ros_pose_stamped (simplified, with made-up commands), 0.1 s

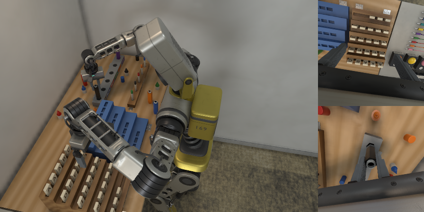R 540 -166 126, 0 0 -100, 83 55 0, 23. L 290 342 361, 0 0 -100, 0 100 0, 110. Base. Camera -73 776 1159, 17 -65 -74, -97 -26 0
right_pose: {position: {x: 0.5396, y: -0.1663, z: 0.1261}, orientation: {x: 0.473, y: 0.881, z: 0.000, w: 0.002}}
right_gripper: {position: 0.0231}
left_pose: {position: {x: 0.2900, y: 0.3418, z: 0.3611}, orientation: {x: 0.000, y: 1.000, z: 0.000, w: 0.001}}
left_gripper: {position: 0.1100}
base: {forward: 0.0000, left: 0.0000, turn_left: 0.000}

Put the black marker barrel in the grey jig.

right_pose: {position: {x: 0.5394, y: -0.1672, z: 0.1236}, orientation: {x: 0.473, y: 0.881, z: -0.001, w: 0.002}}
right_gripper: {position: 0.0002}
left_pose: {position: {x: 0.2902, y: 0.3420, z: 0.3609}, orientation: {x: 0.000, y: 1.000, z: 0.000, w: 0.000}}
base: {forward: -0.0001, left: 0.0000, turn_left: 0.000}
